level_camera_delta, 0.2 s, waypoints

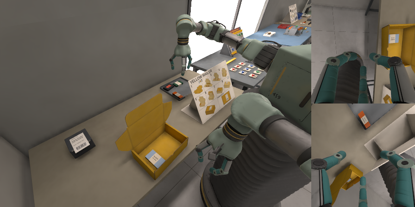R 133 387 788, 0 100 0, 87 0 -49, 92, tips 0 -54 146, 47 27 147, -47 27 147. L 156 474 243, -27 96 -4, -92 -25 32, 36, tips 0 26 147, 22 -13 146, -22 -13 146. Base. Camera 703, -4 64 77, 100 6 0

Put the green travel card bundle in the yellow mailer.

R497515571501487500501t500500500i500500500m500500500 L500500500500500500501t500500500i500500500m500499500 B500500500
